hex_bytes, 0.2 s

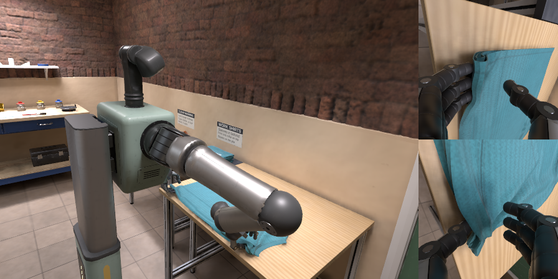R 175 691 869, 49 78 39, 62 -62 48, 42, tips 0 -31 145, 23 29 147, 0 29 147, -23 29 147. L -170 692 1314, 49 78 39, 61 -63 48, 42, tips 0 31 145, 23 -29 147, 0 -29 147, -23 -29 147. Base. Camera 737, 1 30 95, 100 -4 0

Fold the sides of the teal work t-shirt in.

80C7EA7E58B57FC7FF9E98007D08008008317FF8008328018008317FF7F47F97DB8B27FA7F89DD8008308018007CE8018007CE8018007C7801800800800
